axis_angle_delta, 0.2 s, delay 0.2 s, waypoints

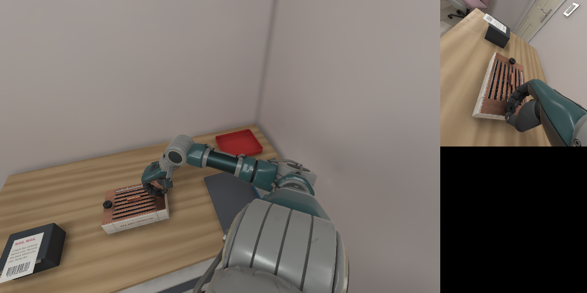R 459 -355 82, -1 -1 -100, 93 37 -1, 18, tips 16 30 124, 24 63 125, 6 62 125, -10 40 59, -21 40 54. Base. Head -64 44. Camera 87 -80 693, 31 -65 -69, -90 -43 0

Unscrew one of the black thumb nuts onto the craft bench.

position: -0.2 -0.1 0.0; rotation: 0.02 0.01 1.00 49.5; gripper: 0.3; thumb: -0.1 1.7 -0.5; index: -0.2 -1.0 -0.3; middle: 0.0 -0.8 -0.3; ring: 0.0 0.1 -0.2; little: 0.0 0.1 -0.2
base: 0.0 0.0 0.0
